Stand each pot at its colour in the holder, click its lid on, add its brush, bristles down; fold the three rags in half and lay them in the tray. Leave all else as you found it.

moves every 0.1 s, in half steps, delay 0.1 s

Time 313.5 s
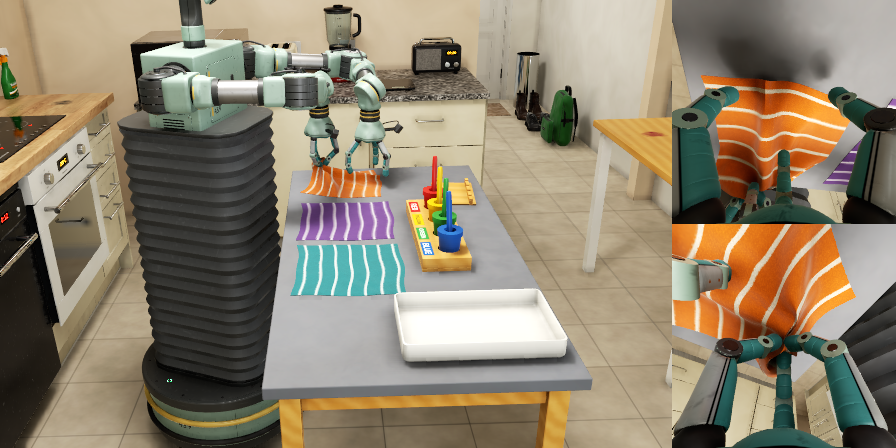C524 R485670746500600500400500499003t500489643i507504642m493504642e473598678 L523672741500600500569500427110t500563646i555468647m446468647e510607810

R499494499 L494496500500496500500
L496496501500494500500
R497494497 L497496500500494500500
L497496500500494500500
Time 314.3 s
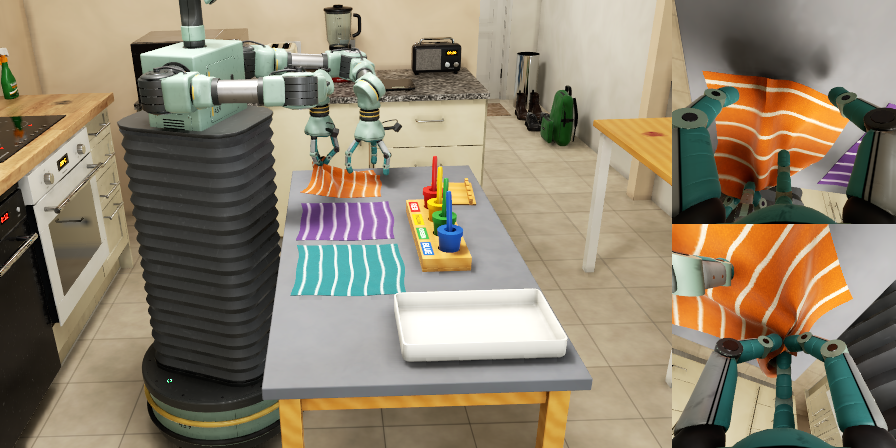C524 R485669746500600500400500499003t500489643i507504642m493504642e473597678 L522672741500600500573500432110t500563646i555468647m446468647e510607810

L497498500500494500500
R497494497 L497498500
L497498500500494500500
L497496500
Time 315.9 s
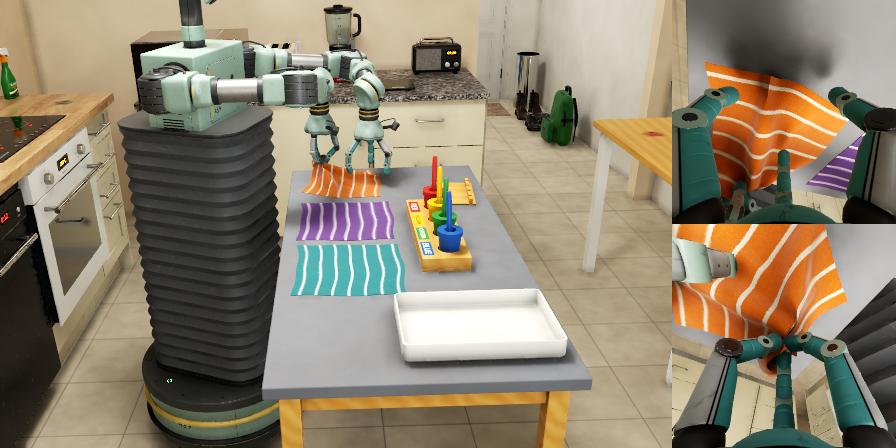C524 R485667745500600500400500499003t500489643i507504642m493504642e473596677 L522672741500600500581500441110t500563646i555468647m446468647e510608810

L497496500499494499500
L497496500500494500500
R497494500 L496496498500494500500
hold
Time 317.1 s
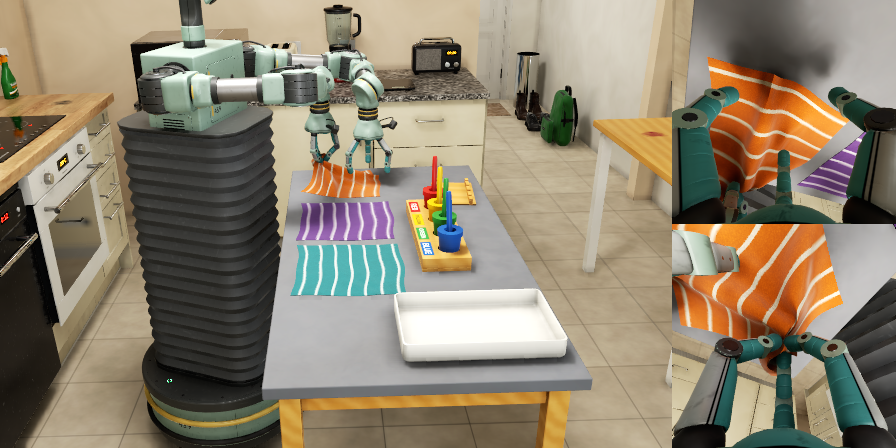C524 R485666745500600500400500499003t500489643i507504642m493504642e473595677 L521671741500600500586500449110t500563646i555468647m446468647e510608810

R497494497 L496498501500496500500
hold
hold
hold
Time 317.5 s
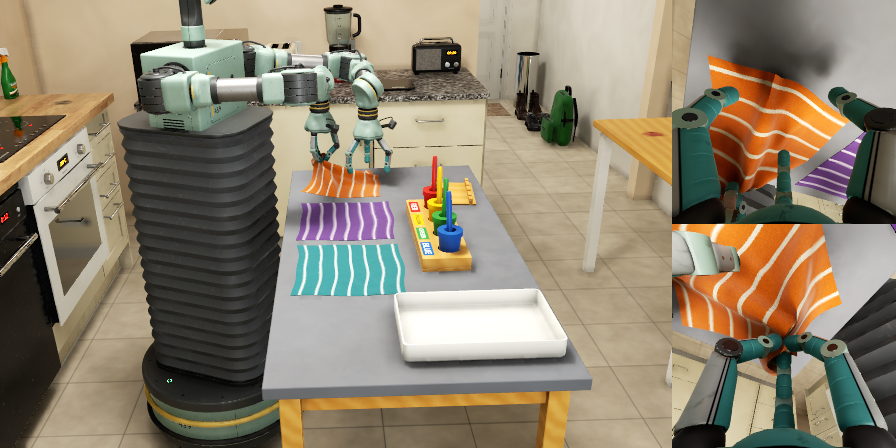C524 R485666745500600500400500499003t500489643i507504642m493504642e473595676 L521671741500600500587500451110t500563646i555468647m446468647e510608811

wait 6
L492502497t500493500i493504500m507505500
L487508495i490506500m509506500
L481516493m505503500
L481518493t500499500i496502500m504502500
L481520493
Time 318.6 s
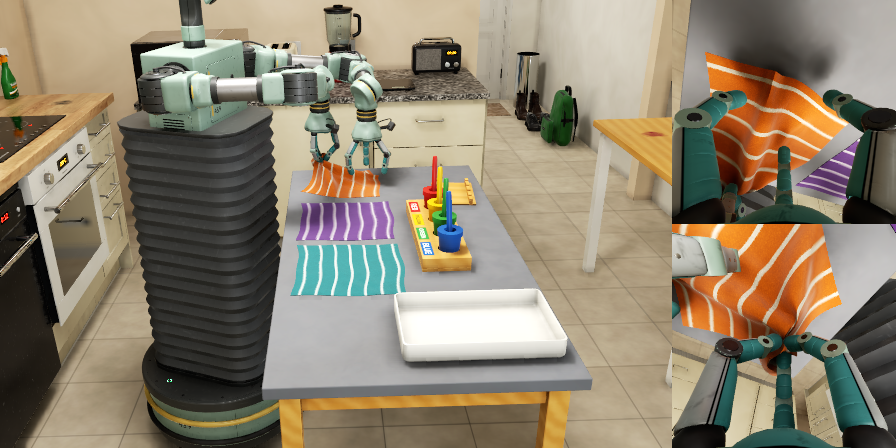C524 R485666745500600500400500499003t500489643i507504642m493504642e473595676 L519673741500600500587500451093t500556646i546474647m453473646e509610810

L482520495t500499500
L485522495t500497500
L489522497t500500501m501501500
L493520495t500493500i489506499m511506499
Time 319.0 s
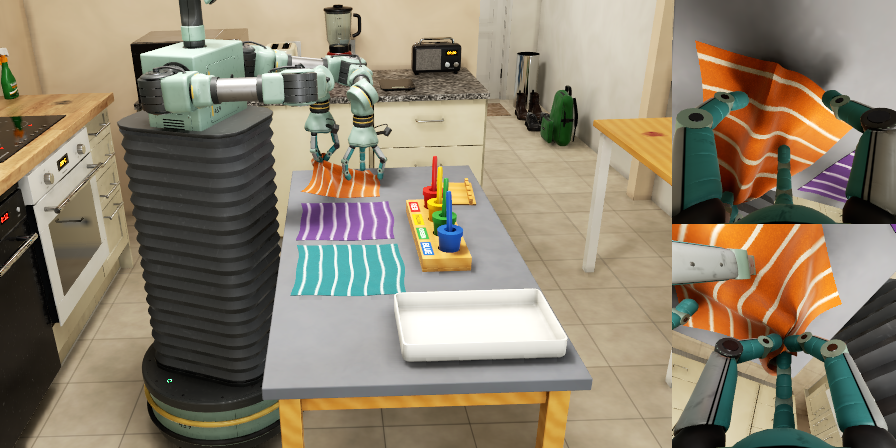C524 R485666745500600500400500499003t500489643i507504642m493504642e473595676 L517677740500600500587500451090t500555647i546474647m455474646e509613810

L494518497t500497500i499500500m500500501
L496516498t500492499i491505499m509505499
L497512500t500501500i505497500m495497500
L497506500
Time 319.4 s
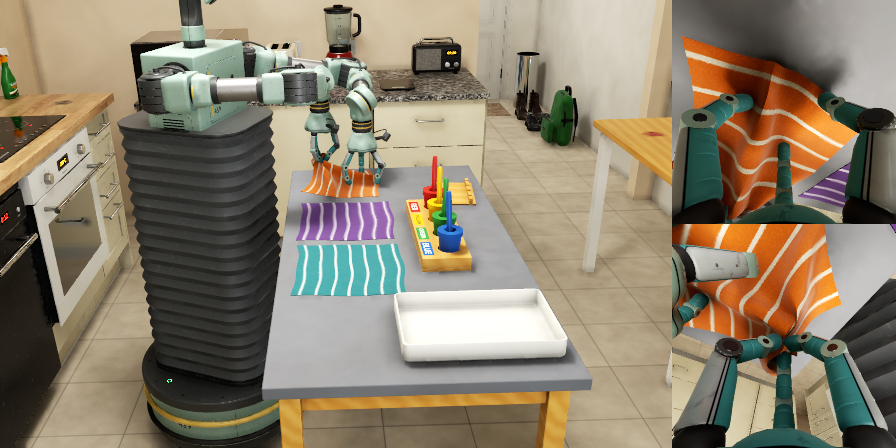C524 R485666745500600500400500499003t500489643i507504642m493504642e473595676 L516681740500600500587500451076t500549646i539477646m461478646e509615809

Li506497500
hold
Li502499500
Li502499500
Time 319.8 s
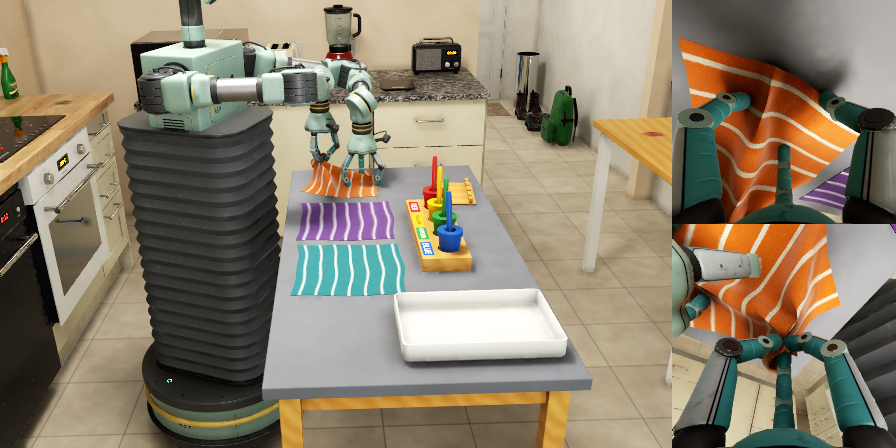C524 R485666745500600500400500499003t500489643i507504642m493504642e473595676 L516682740500600500587500451086t500552647i544475646m456474646e509615809

hold
Li502499500
hold
hold
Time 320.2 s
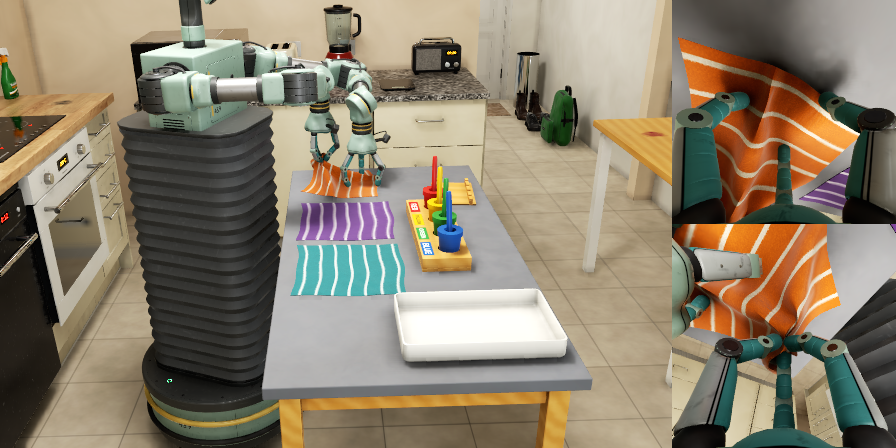C524 R485666745500600500400500499003t500489643i507504642m493504642e473595676 L516682740500600500587500451087t500552647i545474646m456474646e509615809

L499498499t500495500i494503500m506503500
Lt500486498i482510497m518510497
Lt500477496i471517493m529517493
L497498500t500480496
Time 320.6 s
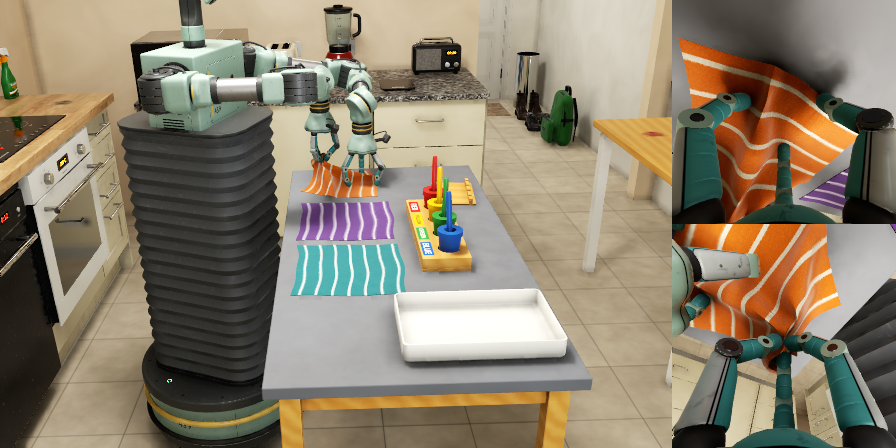C524 R485666745500600500400500499003t500489643i507504642m493504642e473595676 L516682740500600500587500451064t500542646i534480645m467481645e509615809

Lt500490498i488507497m511507497
Lt500505502i506497503m493496503
Lt500517504i520489506m480488506
L500496500t500519503i522487505m478487505
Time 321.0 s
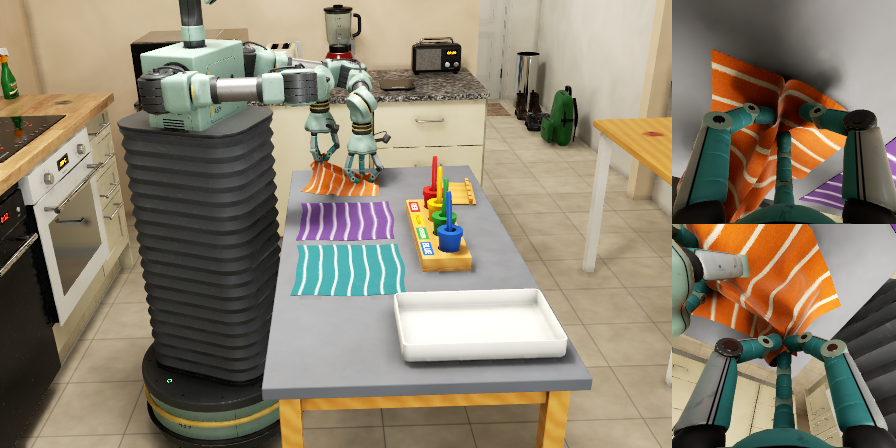C524 R485666745500600500400500499003t500489643i507504642m493504642e473595676 L516682740500600500587500451039t500532645i522487643m478487643e509615809

Lm484491502
Lt500508500i509495500m490494500
L497498500t500502500i506497500m496497500
Lm499499500
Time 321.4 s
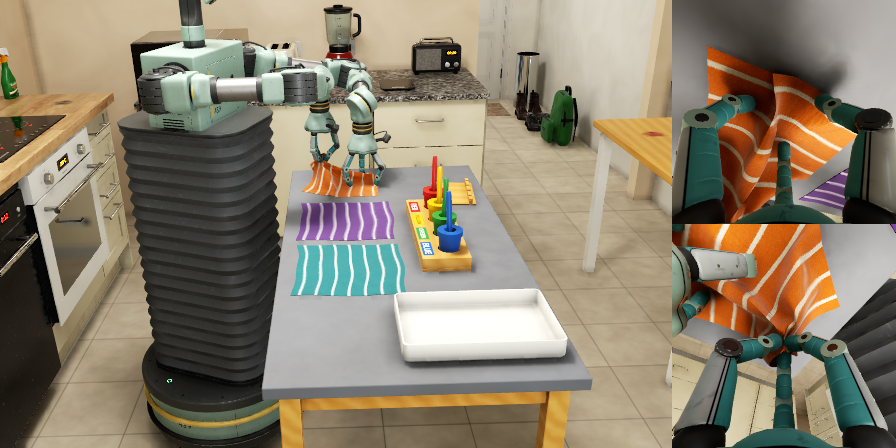C524 R485666745500600500400500499003t500489643i507504642m493504642e473595676 L517682740500600500587500451079t500548647i540477646m459476646e509615810

Lt500496500i495503500m505503500
L497498500t500488499i484509498m515509498
Lt500480496i474515493m525515493
Lt500481496i477513493m522513494
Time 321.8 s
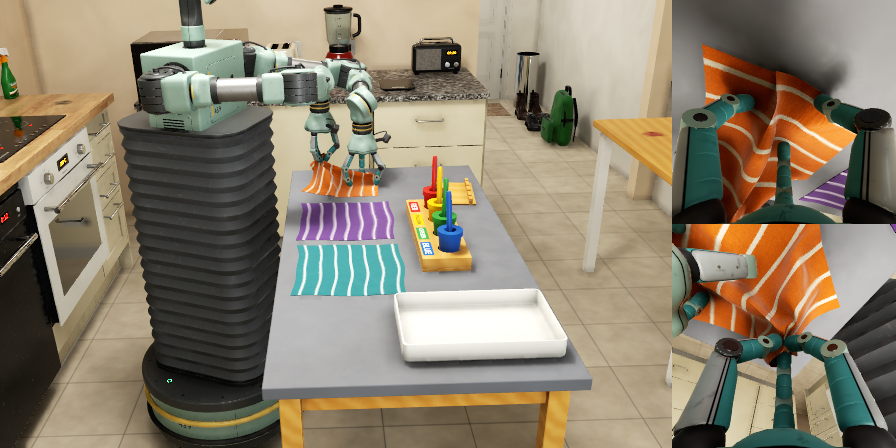C524 R485666745500600500400500499003t500489643i507504642m493504642e473595676 L517682740500600500587500451061t500540646i532482645m468481645e509615810

Lt500490497i488507496m512507496
Lt500504501i505497502m495497502
Lt500515504i518489506m482489506
Lt500517504i521488506m479488506
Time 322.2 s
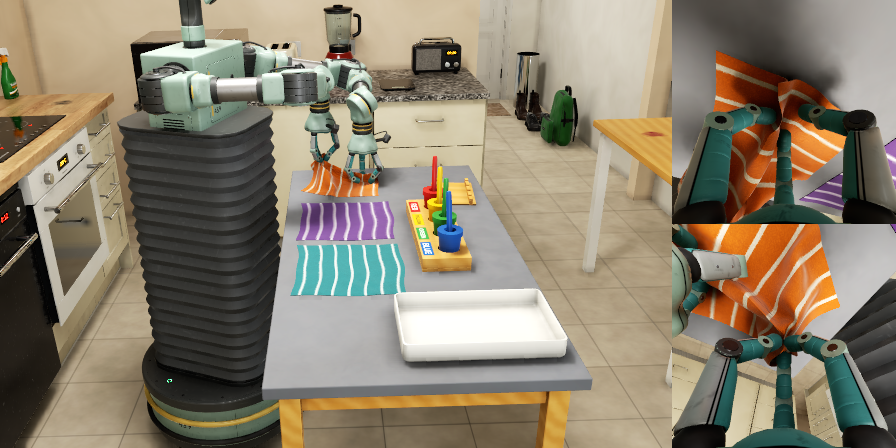C524 R485666745500600500400500499003t500489643i507504642m493504642e473595676 L517682740500600500587500451035t500530644i520489642m479488642e509615810

Lt500511502
hold
Lt500503500i505497500m494497500
Lt500501500m495497500
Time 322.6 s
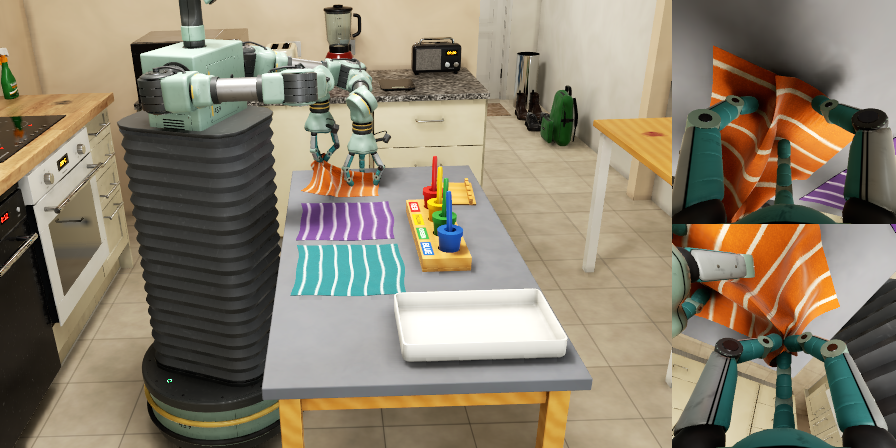C524 R485666745500600500400500499003t500489643i507504642m493504642e473595676 L517682740500600500587500451069t500544647i536479646m463479647e509615810

L499498501t500498500i503498500m498498500
Li499501500m502501500
Lt500490499i488507498m513507498
Lt500483496i478513494m523513494
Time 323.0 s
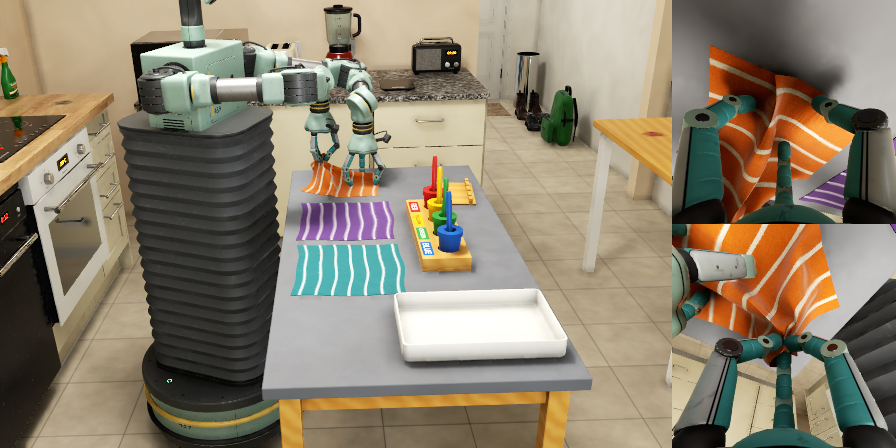C524 R485666745500600500400500499003t500489643i507504642m493504642e473595676 L517682740500600500587500451066t500541647i535480646m464479646e509615810

Lt500475492i469518487m531518487
Lt500484495i481511493m519511493
Lt500494499i493504498m507504498
L499498501t500508504i510494506m491495506
